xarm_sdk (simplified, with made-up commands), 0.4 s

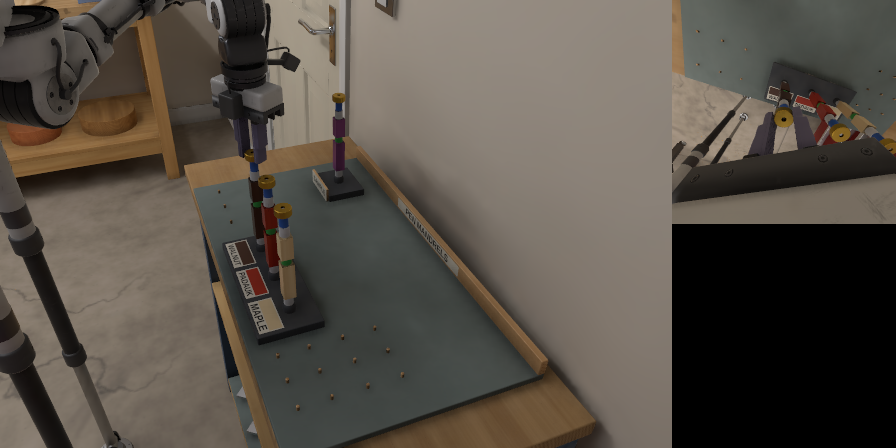R 546 -94 230, 0 0 -100, 54 -84 0, 25. Base. Camera 390 -927 685, 28 76 -58, 94 -34 0
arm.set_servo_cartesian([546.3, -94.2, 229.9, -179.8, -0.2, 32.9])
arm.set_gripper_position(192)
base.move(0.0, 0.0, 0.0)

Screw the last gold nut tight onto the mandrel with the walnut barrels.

arm.set_servo_cartesian([548.2, -94.9, 229.9, -180.2, -0.1, -19.4])
arm.set_gripper_position(0)
